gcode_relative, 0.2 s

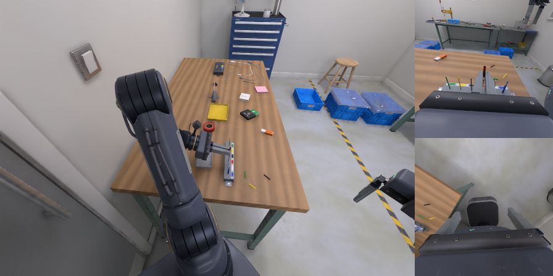R 443 -48 991, 0 0 -100, 0 -100 0, 110. L 321 383 890, 74 -62 -26, -65 -76 0, 4. Camera 17 69 1398, 39 58 -71, 83 -56 0

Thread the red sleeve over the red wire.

T2 G91 G1 X0.1 Y-0.9 Z-4.3 A0.2 B0.4 C-0.2 S0.4
